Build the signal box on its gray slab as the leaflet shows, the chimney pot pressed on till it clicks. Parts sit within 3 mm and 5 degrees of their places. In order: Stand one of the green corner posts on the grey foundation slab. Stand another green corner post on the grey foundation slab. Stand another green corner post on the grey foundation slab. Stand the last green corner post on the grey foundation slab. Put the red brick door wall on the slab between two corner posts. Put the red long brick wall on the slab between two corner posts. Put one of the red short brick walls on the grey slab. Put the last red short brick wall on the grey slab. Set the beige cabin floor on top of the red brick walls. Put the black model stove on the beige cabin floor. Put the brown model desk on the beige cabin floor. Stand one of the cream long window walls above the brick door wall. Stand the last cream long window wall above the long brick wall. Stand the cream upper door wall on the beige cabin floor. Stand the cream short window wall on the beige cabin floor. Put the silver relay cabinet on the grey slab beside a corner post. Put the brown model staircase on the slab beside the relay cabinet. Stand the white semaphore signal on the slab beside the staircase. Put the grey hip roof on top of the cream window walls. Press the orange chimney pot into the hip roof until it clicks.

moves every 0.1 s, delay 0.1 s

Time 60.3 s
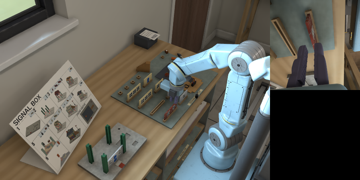C542 R551744492500600500579500438013e597645445

R499517501
R500520501
R500517500
R499511500
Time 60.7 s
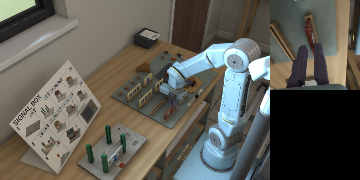C542 R551751492500600500579500438013e594645450

R498504501
hold
hold
R500500500500500500487
hold
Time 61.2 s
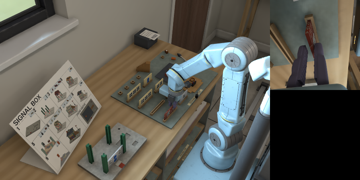C542 R551753492500600500579500438013e593645452

hold
hold
hold
hold
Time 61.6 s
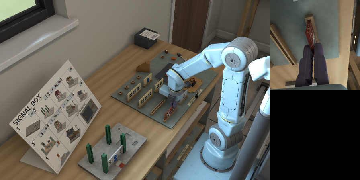C542 R551753492500600500579500438004e593645452

hold
hold
R500491500
R499482500
R494473496
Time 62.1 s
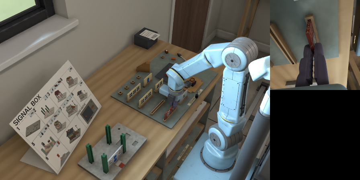C542 R550750492500600500579500438004e595645449

R486468490
R475472482
R465478476500499500500
R460482473
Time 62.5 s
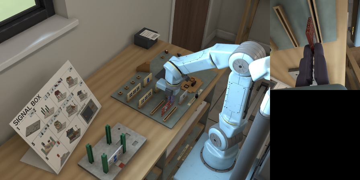C542 R544739488500600500579500438004e597645444

R460483472
R460484473
R460484472
R460484472
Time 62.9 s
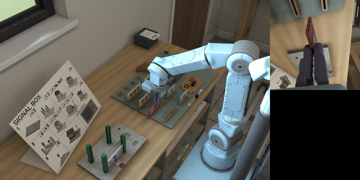C542 R524731475500600500579500439004e591645448

R460484472
R461484473500499500500e478505518
R460484473
R460484474
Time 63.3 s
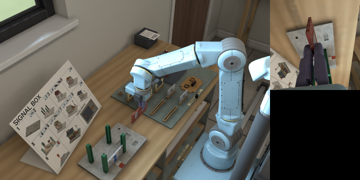C542 R507723463501600501580500440004e581647456

R460484472
R460484472
R460485473
R459485472
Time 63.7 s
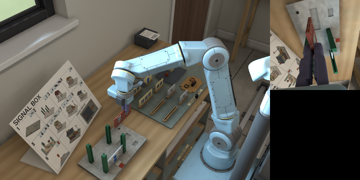C542 R491717453501600501580500440004e570651460

R460488472500499500500
R463499475
R468511479
R480517487
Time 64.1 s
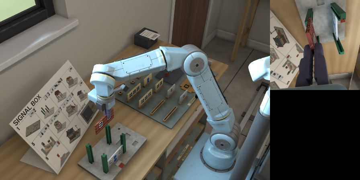C542 R472713440501600501580500441004e548661460

R493517494
R499511499
hold
hold
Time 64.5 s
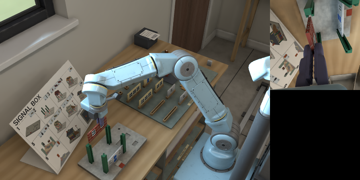C542 R468719438501600501580500441004e546662460

hold
hold
R500501500
R500503500499500500500
R500504500
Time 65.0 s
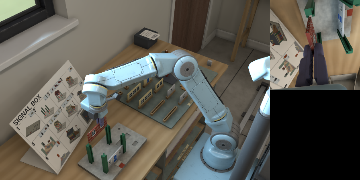C542 R468720438500600500581500441004e546662460

R500504500
R500504499
R500505500
R500505500
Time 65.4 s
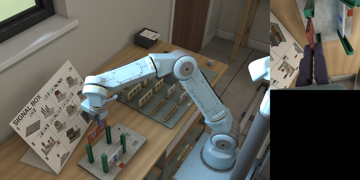C542 R468722438501600500581500441004e546663461

R500504500
R500503500
hold
hold
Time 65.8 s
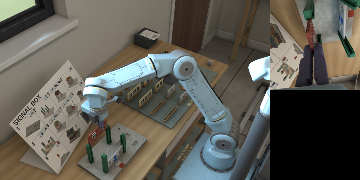C542 R468723438501600500580500441004e545663461

hold
R500507500
R500515500
R500520500
R500521500
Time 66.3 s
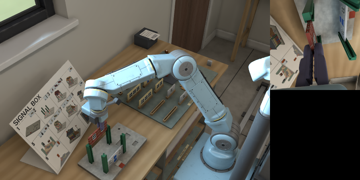C542 R468727438501600500581499441004e544664462

R500522500
R500522500
R500522500
R500522500
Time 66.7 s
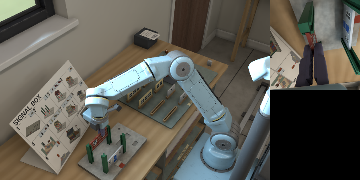C542 R468737438501600500580499441004e542665463

R500522500
R500522500
R500518500e494506506
R500514500
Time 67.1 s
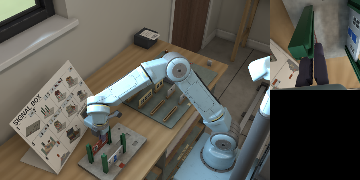C542 R468747438501600500581499441004e539668464

R500510501
R500507500
R500503500
hold
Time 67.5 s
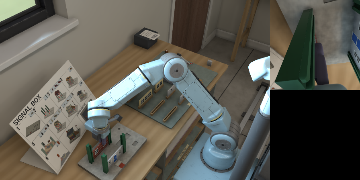C542 R468751438501600500580500441004e538669465

hold
R500500500500500500510
R500500500500500500507
hold
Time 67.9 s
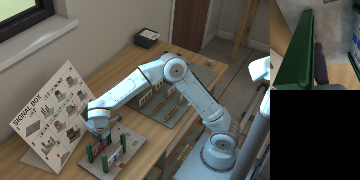C542 R468751438501600500580500441013e538669465

hold
hold
R501500499
hold
hold
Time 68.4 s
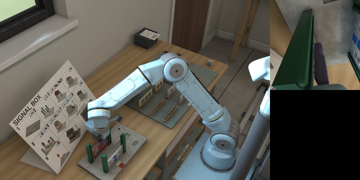C542 R468751438501600500580499441013e538669465

hold
R500490500
R501479500
R502466501
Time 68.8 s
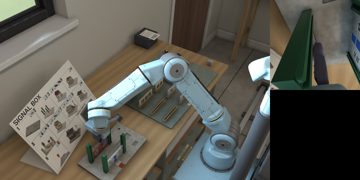C542 R468748437501600500581500441013e540667464

R502457503
R505450505
R508448509
R513450514
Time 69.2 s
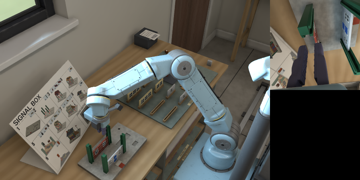C542 R470728439500600500580500441013e548662462

R519455520
R525463527500501500500
R530471532
R533482536
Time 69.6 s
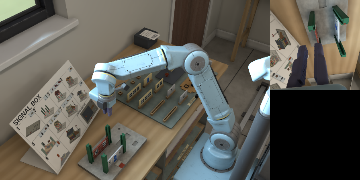C542 R479710449500600500580500440013e562654462

R536491538
R537499539
R536505539
R535510538
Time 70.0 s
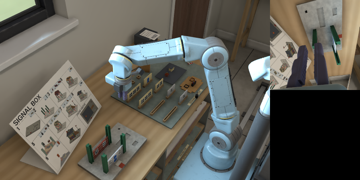C542 R494707463500600500580500440013e574650460

R535514538
R535516538
R535518538
R534520537
